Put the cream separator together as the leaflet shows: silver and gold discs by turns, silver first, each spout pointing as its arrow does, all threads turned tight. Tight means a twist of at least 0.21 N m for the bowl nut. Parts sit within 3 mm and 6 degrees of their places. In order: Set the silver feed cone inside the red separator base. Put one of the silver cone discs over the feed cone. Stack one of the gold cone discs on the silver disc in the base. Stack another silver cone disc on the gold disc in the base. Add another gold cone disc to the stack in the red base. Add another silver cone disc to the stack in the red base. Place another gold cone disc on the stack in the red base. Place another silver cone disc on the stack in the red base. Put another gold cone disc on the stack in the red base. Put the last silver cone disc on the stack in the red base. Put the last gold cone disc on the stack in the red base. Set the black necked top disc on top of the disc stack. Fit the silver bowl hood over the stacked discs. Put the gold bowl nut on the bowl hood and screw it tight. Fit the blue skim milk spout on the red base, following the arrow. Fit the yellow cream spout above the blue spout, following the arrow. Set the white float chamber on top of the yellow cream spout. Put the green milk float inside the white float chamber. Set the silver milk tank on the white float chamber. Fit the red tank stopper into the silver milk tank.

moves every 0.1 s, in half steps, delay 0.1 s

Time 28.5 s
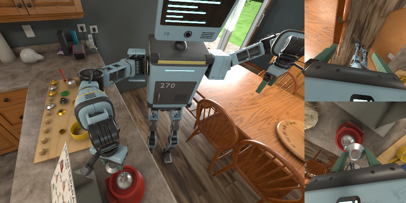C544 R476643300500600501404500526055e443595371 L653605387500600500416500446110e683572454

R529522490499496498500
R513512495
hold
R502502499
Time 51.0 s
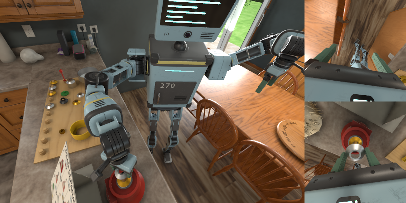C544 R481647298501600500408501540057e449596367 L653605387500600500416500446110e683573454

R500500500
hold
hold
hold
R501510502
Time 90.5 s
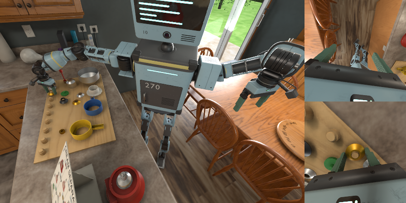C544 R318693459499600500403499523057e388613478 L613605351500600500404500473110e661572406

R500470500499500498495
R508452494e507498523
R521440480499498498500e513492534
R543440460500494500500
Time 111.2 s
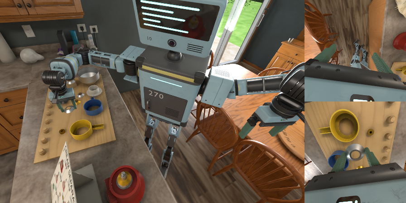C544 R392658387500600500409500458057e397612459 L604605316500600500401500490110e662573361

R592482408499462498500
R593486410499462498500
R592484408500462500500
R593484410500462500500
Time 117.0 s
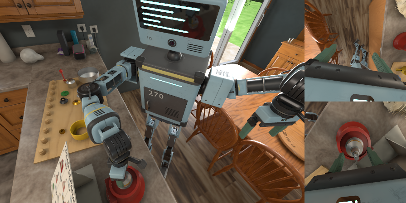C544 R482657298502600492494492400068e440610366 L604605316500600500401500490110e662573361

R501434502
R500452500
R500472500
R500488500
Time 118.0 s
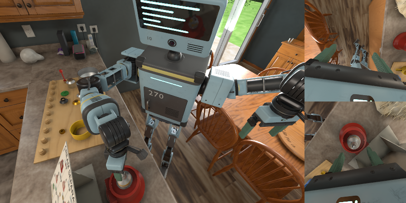C544 R481641298502600492494493400068e442602366 L604605316500600500401500490110e662573361

B486484480
B482479475
B482479476
B487485482
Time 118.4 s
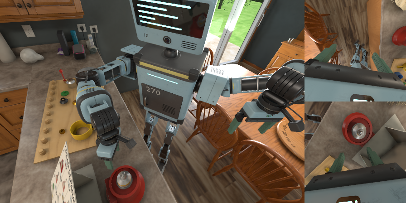C544 R470641310501600492488493401068e436602378 L594605321500600500400500496110e655573362

B495494492
hold
hold
hold
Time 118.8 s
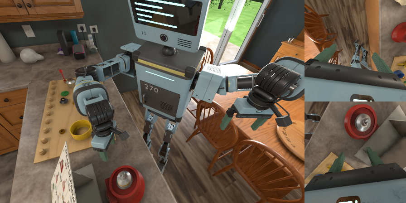C544 R466642315501600492486493401068e432602386 L590605322500600500400500498110e651573363

hold
hold
hold
hold
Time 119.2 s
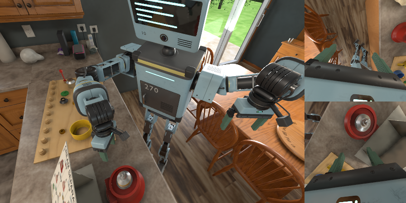C544 R466641315501600492486492401068e432602386 L590605323500600500400500498110e651573363

R500480500
R494460505
R478454523500504500500
R456466541500510500500
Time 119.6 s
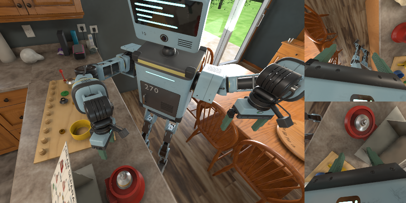C544 R466637315501600492486492401068e432599386 L590605322500600500400500498110e651573363

R431480562500516500500
R411498581502522499500
R403512592502528499500
R407518595502530499500
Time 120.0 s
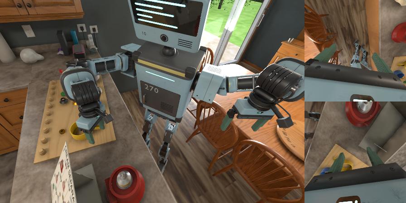C544 R450633331500600492472492404068e418598397 L590605322500600500400500498110e651573363

R409520594502532499500
R409522594504534498500
R408524597504538498500
R411522598502538499503
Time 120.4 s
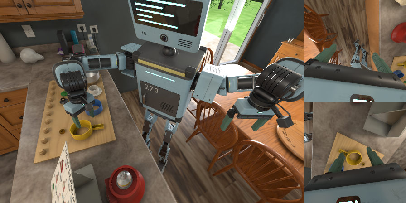C544 R430637352499600493449494414068e401603419 L590605322500600500400500498110e651573363

R413522598502540499500
R414522600504542498500
R414522600504542498500e482508617
R417522601502544499500
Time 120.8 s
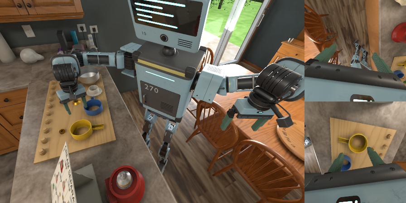C544 R412642374498600495425495434071e393607444 L590605322500600500400500498110e651573363

R420520602502544499500
R420524602504546498500
R420522602502546499500
R421520605502546499500
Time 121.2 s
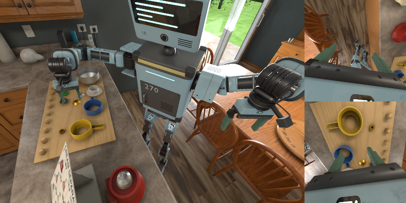C544 R395647397497600497407496463071e393610469 L590605322500600500400500498110e651573363

R422520607502546499500
R424522606502546499500
R427522607502544499500
R428522609502544499500e536508574
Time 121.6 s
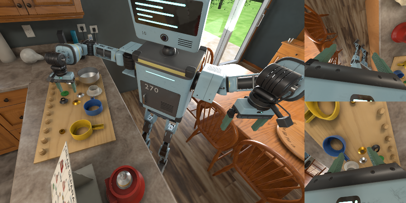C544 R379652421497600499400497497071e399611491 L590605322500600500400500498110e651573363

R429522611502544499500e538504566
R430522610499542498500e535502554
R433522611499540498500
R433518611500540500500
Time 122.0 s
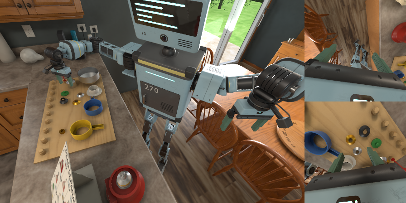C544 R364656445499600500404499529071e407611505 L590605322500600500400500498110e651573362

R435524614502538499500
R437522613500536500500e518504522
R439522612500534500500e515506517
R439524614500530500500e506502508
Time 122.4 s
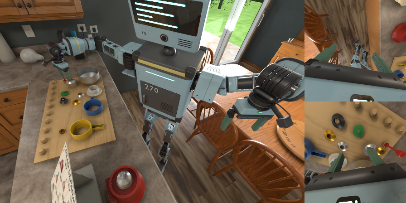C544 R351661470500600500417500555071e413611513 L590605322500600500400500498110e651573363

R440526616500528500500
R443530612501526502500
R450540600503520501500
R460546579502514499500
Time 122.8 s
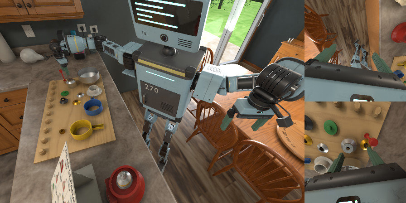C544 R339667495500600500430501571071e414611513 L590605322500600500400500498110e651573363

R475546547500508500500e485514480
R489540517
R496524502501500502500
R499510498
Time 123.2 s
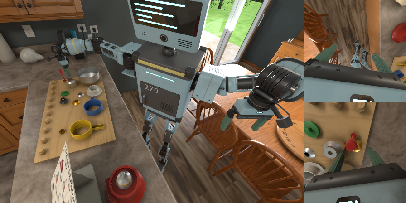C544 R335676505501600499434501575071e410613509 L590605322500600500400500498110e651573362

R499504498
hold
hold
hold
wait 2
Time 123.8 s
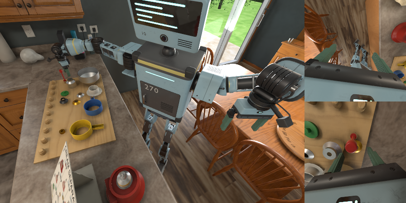C544 R334677504500600500434500575071e410614509 L590605322500600500400500498110e651573363

hold
R501500497
hold
R500500500
hold
R500498500
R500484500500498500500
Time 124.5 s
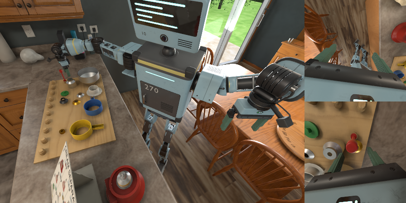C544 R335677504500600500434500575071e410614509 L590605322500600500400500498110e651573363

R500470500500494500500
R501466502500484500500
R501472502500474500500
R501478502500466500500
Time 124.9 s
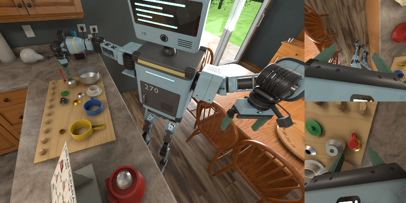C544 R334672504500600500429500571071e411613510 L590605322500600500400500498110e651573363

R498480501500464500500
R498482501501464502500
R498482501501464502500
R501482502502464499500
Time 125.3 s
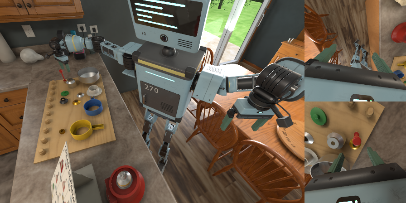C544 R334667504500600500413500550071e411611510 L590605322500600500400500498110e651573363

R500482500500464500500
R500484500500464500500e500504500
R499482503500466500500
R498484501500472500500
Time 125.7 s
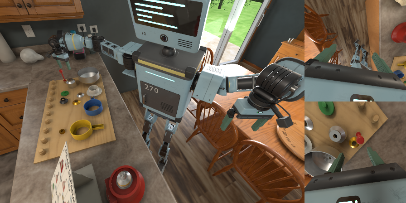C544 R334663505500600500403500524071e411611510 L590605322500600500400500498110e651573363

R498488501500478500500
R500498500500488500500
R500508500500494500500
R500508500
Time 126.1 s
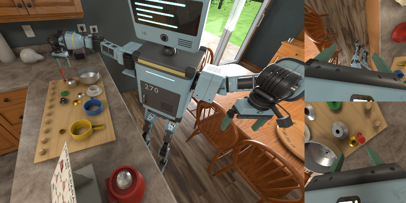C544 R334661505500600500400500508071e410611509 L590605322500600500400500498110e651573363

R500504500500498500500
hold
R500502500
hold
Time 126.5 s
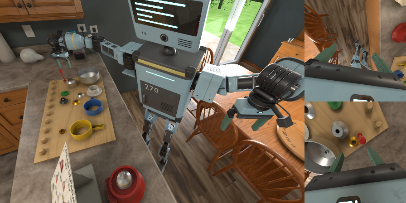C544 R334662505500600500400500506071e410611509 L590605322500600500400500498110e651573363

hold
hold
R500486500500504500500
R500476500500512500500
R502484499500526500500
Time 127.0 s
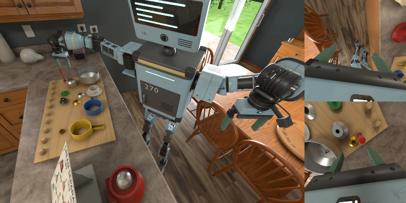C544 R334661505500600500400500507071e410611509 L590605322500600500400500498110e651573363

R503500501500540500500
R501508502500550500500
R501510502499554498500e500508500
R503510501499556498500
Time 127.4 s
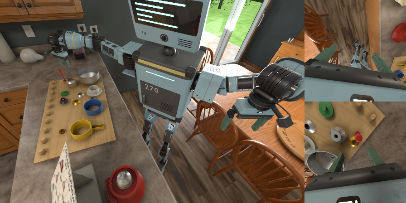C544 R334660505500600500406500534071e411610510 L590605322500600500400500498110e651573363

R502512499500560500500
R501510502500560500500
R501510502500560500500
R501510502500560500500
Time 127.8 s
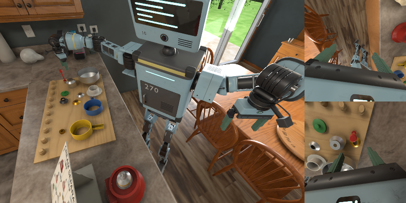C544 R335662505500600500434500575071e411611510 L590605322500600500400500498110e651573363

R503510501499560498500e500506500
R503508501499560498500e500508500
R500508500500560500500
R500508500500560500500
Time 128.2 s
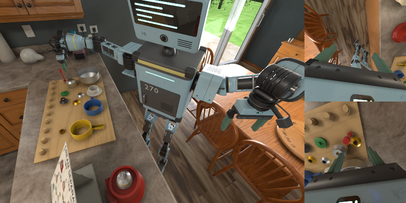C544 R335664505500600500473500596071e411612510 L590605322500600500400500498110e651573362

R501510502499558498500
R500508500500558500500
R500508500500560500500
R503508501500560500500e502506504
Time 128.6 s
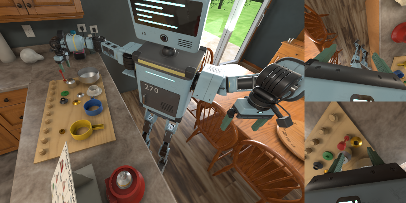C544 R335666505500600500517500598071e411612511 L590605322500600500400500498110e651573363

R503508501500560500500e502508504
R502508499500560500500e501504502
R500508500499560498500e502502499
R501510502497558499500
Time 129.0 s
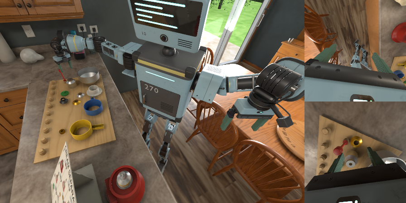C544 R336668506500600500559500581071e412612511 L590605322500600500400500498110e651573363

R500508500498558501500
R500510504502560499500
R498514510502562499500
R495518516502564499500
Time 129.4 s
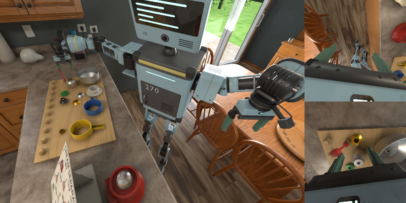C544 R337669503500600498587501549070e412612511 L591605322500600500400500498110e651573363

R494522523504566498500e500506500
R492528529505568497500e499508498
R491532534505570497500e499506498
R490534532504568495500
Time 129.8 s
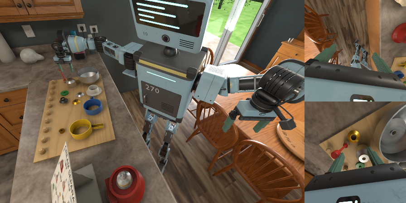C544 R337670502498600497600502508069e413613512 L592606321500600501400500498110e651573363

R494526514502566495500
R497530517504566494500
R496536518504564494500
R497540515500562491500
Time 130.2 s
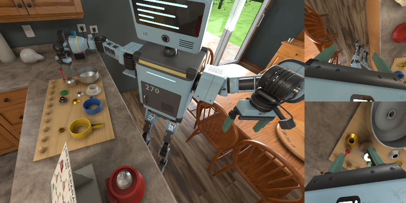C544 R337672505497600500592503462071e414613513 L591606321500600501400500498110e651573363

R499524503499554494500e494506492
R505514497501536497500e496510497
R505516497500520500500
R500514500500510500500
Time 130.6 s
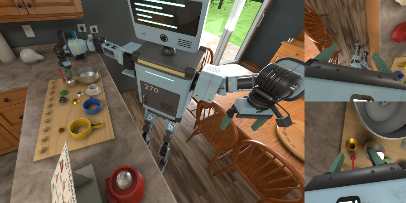C544 R337679506499600500575500433071e413614512 L590605322500600500400500498110e651573363

R499512503
hold
hold
hold
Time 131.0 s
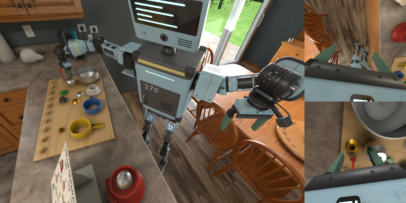C544 R337681506500600500573500431071e412614512 L590605322500600500400500498110e651573363

R500500500
hold
hold
hold
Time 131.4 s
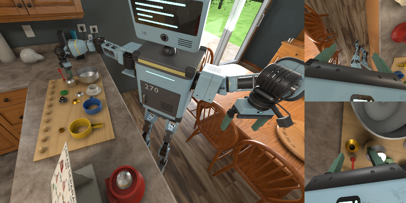C544 R337681506500600500573500431071e412614512 L590605322500600500400500498110e651573363

hold
hold
hold
hold
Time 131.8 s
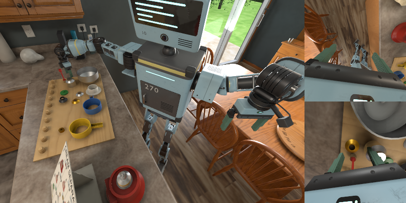C544 R337681506500600500573500431071e412614512 L590605322500600500400500498110e651573363

R496514502
R493530504
R488544506
R486554512
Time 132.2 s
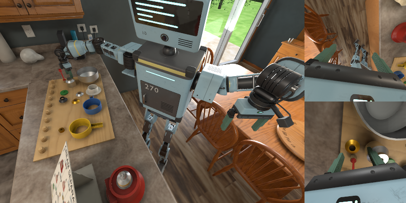C544 R336684506500600499573499431071e411615511 L591605322500600500400500498110e651573363

R486564512
R485572510
R487512502500500500500
hold
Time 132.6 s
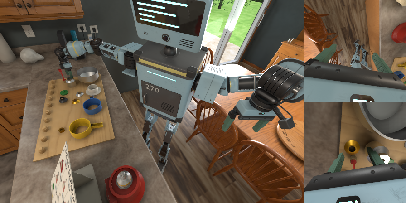C544 R336685507504600493573493432071e408616507 L591605322500600500400500498110e651572363

hold
hold
hold
R491510500
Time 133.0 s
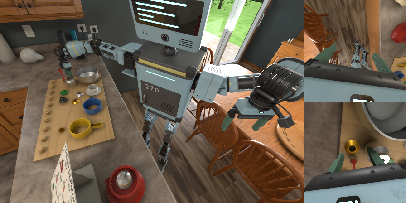C544 R336685507503600493573493432071e408616507 L591605322500600500400500498110e651573363

R492508502
R494506501
R496506500
R496504500
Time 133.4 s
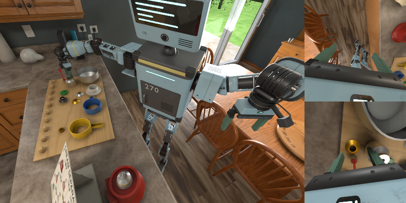C544 R336685507503600493573493432071e409615507 L590605322500600500400500498110e651573363

R496502500
R498502501
R498502501
hold
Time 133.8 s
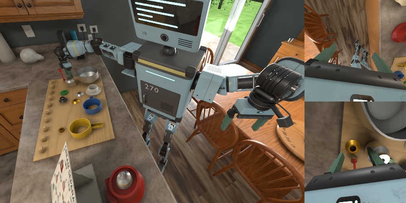C544 R336684507503600494573494432071e409615508 L590605322500600500400500498110e651573363

R496502502500498504496
R493502504498494510500
R489504505497490513500
R489508505496486513500
